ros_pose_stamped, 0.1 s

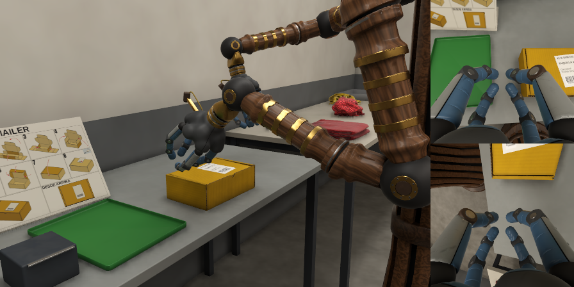R 562 -210 998, -29 2 -96, 63 -74 -21, 28, tips 0 -24 179, 24 0 179, 0 24 179, -24 0 179. L 533 212 963, 73 -4 -68, 44 -73 52, 28, tips 0 24 179, 23 0 178, 0 -24 179, -24 0 179. Base. Camera -190 1010 1255, 58 -78 -23, -80 -60 -2
right_pose: {position: {x: 0.5623, y: -0.2101, z: 0.9984}, orientation: {x: -0.924, y: -0.352, z: 0.136, w: 0.061}}
right_gripper: {position: 0.0280}
right_thumb: {thumb_x: 0.0000, thumb_y: -0.0240, thumb_z: 0.1790}
right_index: {index_x: 0.0239, index_y: 0.0003, index_z: 0.1790}
right_middle: {middle_x: 0.0003, middle_y: 0.0236, middle_z: 0.1791}
right_ring: {ring_x: -0.0241, ring_y: 0.0001, ring_z: 0.1790}
left_pose: {position: {x: 0.5326, y: 0.2124, z: 0.9634}, orientation: {x: 0.856, y: 0.326, z: 0.366, w: 0.163}}
left_gripper: {position: 0.0279}
left_thumb: {thumb_x: 0.0000, thumb_y: 0.0236, thumb_z: 0.1789}
left_index: {index_x: 0.0233, index_y: -0.0004, index_z: 0.1784}
left_middle: {middle_x: 0.0001, middle_y: -0.0239, middle_z: 0.1789}
left_ring: {ring_x: -0.0235, ring_y: 0.0004, ring_z: 0.1788}
base: {forward: 0.0000, left: 0.0000, turn_left: 0.000}

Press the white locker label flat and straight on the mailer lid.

finished: true
